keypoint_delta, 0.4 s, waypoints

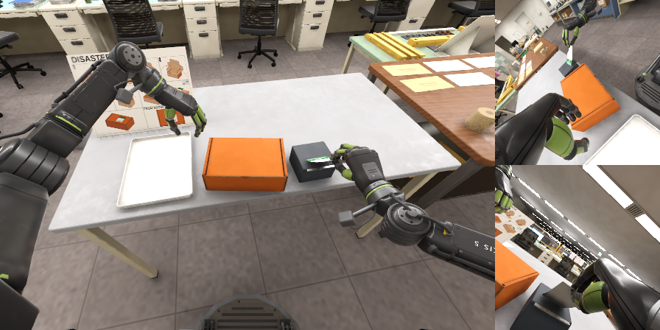R 242 427 374, -14 67 73, -13 -75 65, 0, tips 15 42 123, 21 53 125, 4 53 125, -12 48 121, -28 50 110. L -180 410 471, -5 100 1, -100 -5 -1, 40, tips 15 -19 124, 21 -74 126, 4 -74 125, -13 -74 122, -28 -77 109. Base. Head 0 50. Camera 1363, 0 77 64, 100 0 0

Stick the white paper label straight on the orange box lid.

R502462492500501500500501500t502511496i499492497m501497499r500500500l500501500 L500500500496500500505500500t500500500i500500500m500500500r500501500l500500500 B500500500 E501500
